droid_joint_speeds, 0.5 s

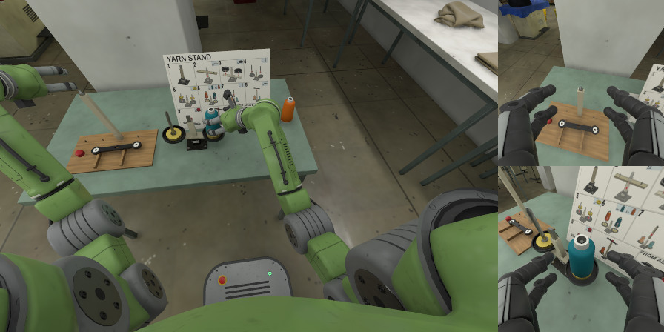R joints -14 -11 65 66 48 -83 92, 630 40 157, 61 55 -57, 64 -77 -5, 79, tips 19 -48 146, 18 47 146, -18 48 146, -18 -48 146. L joints 34 7 74 63 53 -107 111, 623 468 348, 83 17 -53, 20 -98 0, 76, tips 19 46 146, 18 -46 146, -18 -46 147, -18 46 147. Torso joints 590. Base. Camera 103 -7 662, 53 -7 -85, -12 -99 0

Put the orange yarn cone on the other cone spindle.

[0.29, -0.23, 0.20, 0.20, -0.17, -0.10, 0.26, 0.37, 0.000, 0.000, 0.000, 0.000, 0.000, 0.000, 0.000, 0.000, 0.000, 0.000, 0.000, 0.000, 0.00, 0.01, -0.01, 0.00, 0.00, 0.00, 0.00, 0.40, 0.000, 0.000, 0.000, 0.000, 0.000, 0.000, 0.000, 0.000, 0.000, 0.000, 0.000, 0.000, 0.000, 0.000, 0.000, 0.000]
